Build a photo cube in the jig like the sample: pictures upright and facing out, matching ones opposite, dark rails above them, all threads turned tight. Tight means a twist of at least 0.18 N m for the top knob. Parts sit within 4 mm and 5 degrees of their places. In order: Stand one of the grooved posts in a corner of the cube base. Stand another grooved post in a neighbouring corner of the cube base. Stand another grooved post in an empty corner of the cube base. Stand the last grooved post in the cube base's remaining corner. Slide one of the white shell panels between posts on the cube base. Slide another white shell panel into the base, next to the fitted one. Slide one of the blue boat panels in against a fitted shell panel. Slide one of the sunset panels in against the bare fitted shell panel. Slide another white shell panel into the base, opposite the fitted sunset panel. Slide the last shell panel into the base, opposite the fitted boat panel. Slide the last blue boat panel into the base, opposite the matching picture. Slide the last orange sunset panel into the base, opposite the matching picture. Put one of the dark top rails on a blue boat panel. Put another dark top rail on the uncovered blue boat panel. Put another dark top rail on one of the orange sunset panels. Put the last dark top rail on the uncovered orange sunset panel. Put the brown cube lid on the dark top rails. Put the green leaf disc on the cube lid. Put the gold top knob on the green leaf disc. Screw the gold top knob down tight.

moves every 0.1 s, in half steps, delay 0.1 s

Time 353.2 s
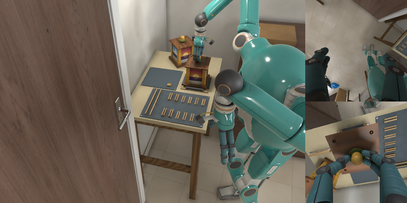C541 R557726608500600500463500407028t500477646i512521647m488524647e617625618 L543670396500600500483500598126t500575645i512426647m488426647e604645368

R498500502500390500500i500501500e510522514
R498500500502390500500
R498500500502390500500
R498500500500390500500i500501500
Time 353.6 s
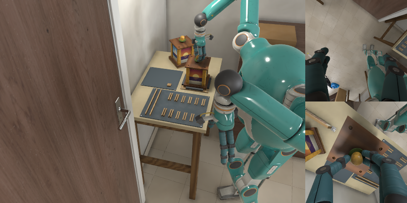C541 R556726608500600500542500409028t500477646i512522647m488522647e619629621 L543670396500600500483500598126t500575645i512426647m488426647e604646368

R498500500500390500500e505520515
R498500498500390500500
R498500498500390500500
R500500498500390500500
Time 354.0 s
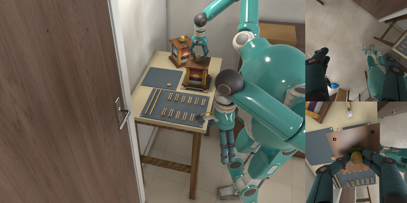C541 R556726608500600500595500468028t500477646i512522647m488523647e620633624 L544669396499600500483500598126t500575645i512426647m488426647e604645368

R500500498500390500500e506518509
R500500498500390500500
R500500498500390500500
R500500498500390500500
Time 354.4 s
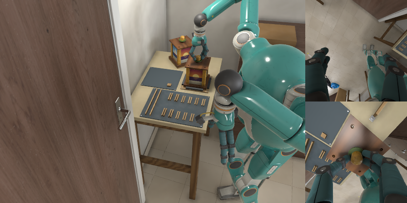C541 R556726607501600500583500556028t500477646i512522647m488523647e621636625 L543670396500600500483500598126t500575645i512426647m488426647e604645368

R500500498500390500500e505516507
R502500498500390500500
R502500498500390500500
R502500500500390500500
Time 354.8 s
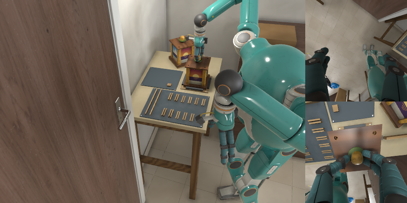C541 R556726607501600500526500596028t500477646i512522647m488523647e622639626 L543670396500600500483500598126t500575645i512426647m488426647e604646368

R502500500500390500500e505514507
R502500500500390500500
R502500500500388500500
R502502500500388500500e505512505
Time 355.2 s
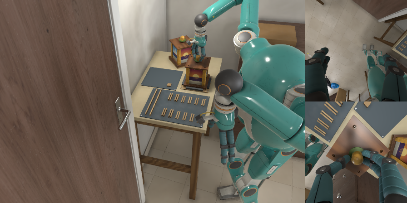C541 R556726607500600500448500585028t500477646i512522647m488523647e623641627 L543670396499600500483500598126t500575645i512426647m488426647e604645368

R502500500500392500500
R502500502500402500500
R500500502500416500500
R500500500500450500500
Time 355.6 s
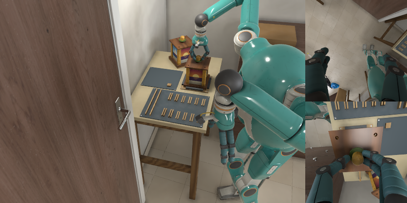C541 R557726607500600500403500524028t500477646i512522647m488522647e624643628 L543670396500600500483500598126t500575645i512426647m488426647e604645368

hold
hold
hold
hold
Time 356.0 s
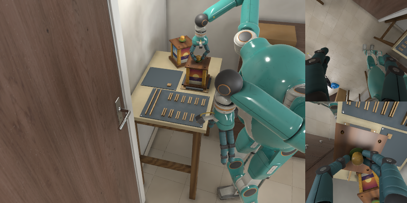C541 R557726607500600500400500502028t500477646i512522647m488523647e624643628 L543670396500600500483500598126t500575645i512426647m488426647e604645368

Rt500506500i500495500m500495500
hold
Rt500506500i500495500m500494500
Rt500506500i500495500m500500499
Rt500501500i500494500
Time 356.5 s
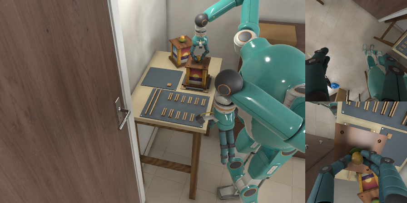C541 R556726607500600500400500502021t500482646i512519647m488520647e624643628 L543670396500600500483500598126t500575645i512426647m488426647e604645368

Rt500506497i500496498m500494498
Rt500515493i500489496m500485496
Rt500521490i500485493m500481494
R500500500500518500500t500519491i500486494m500484494e500506502
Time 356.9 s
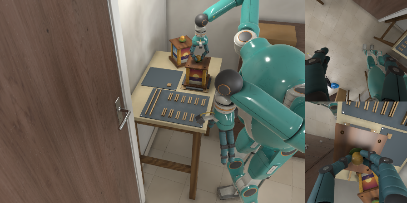C541 R557726607500600500400500502018t500483645i512517647m488520646e624643628 L543670396500600500483500598126t500575645i512426647m488426647e604645368

R500500500500550500500m500484495
R498500500500578500500t500518492i500487495
R498502500500596500500
R498502500498604500500e496494499
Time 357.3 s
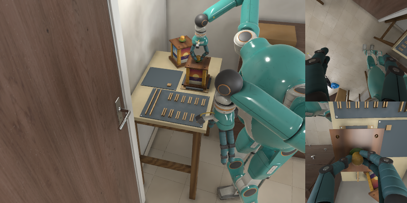C541 R556726607500600500406500534016t500484645i512516646m488519646e623642628 L543670396500600500483500598126t500575645i512426647m488426647e604645368

R498502500498608500500t500519491i500486494m500484494
R500502500500610500500t500522489i500484493m500482493
R500504500500608500500t500519491i500486494m500484494e495490495
R500502502500608500500t500522490i500484494m500482494
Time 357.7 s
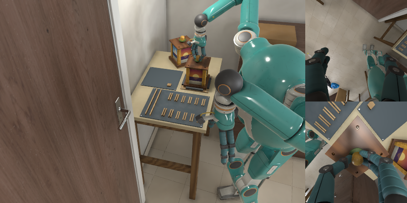C541 R556726607500600500457500590016t500484645i512516646m488519646e622640627 L543670396500600500483500598126t500575645i512426647m488426647e604645368

R500502502498610500500t500524488i500482492m500480492
R502502502498610500500t500525487i500481492m500479492e497492495
R502504502500608500500
R502502502500608500500
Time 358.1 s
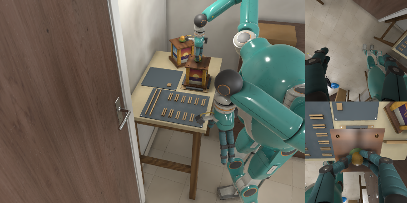C541 R555726607500600500535500594016t500484645i512516646m488518646e621638627 L543670396500600500483500598126t500575645i512426647m488426647e604645368

R504502503500610500500e497490493
R504504501500610500500
R504504501498608500500
R504504501498608500500e497488493
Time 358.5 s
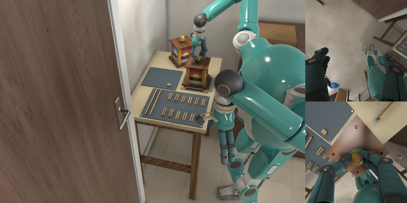C541 R555727608500600500592500540015t500484645i512516646m488518646e620636625 L543670396500600500483500598126t500575645i512426647m488426647e604645368

R504504501500610500500
R504504499500610498500
R504504499500610498500e495488493
R504504499500602500500
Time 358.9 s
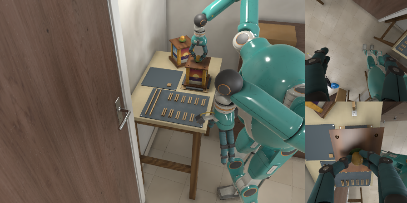C541 R555727608500600500593500462016t500484645i512515646m488518646e619633624 L543670396500600500483500598126t500575645i512426647m488426647e604645368

R504504499500592500500
R505504497498568500500
R503504496498534500500
hold
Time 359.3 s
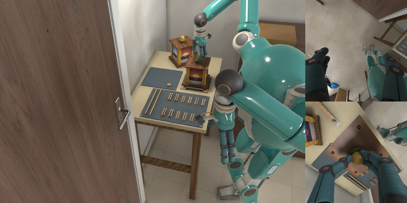C541 R556727608500600500549500413015t500484645i512514646m488518646e619630622 L543670396500600500483500598126t500575645i512426647m488426647e604645368

hold
hold
hold
Rt500525488i500484493m500481493
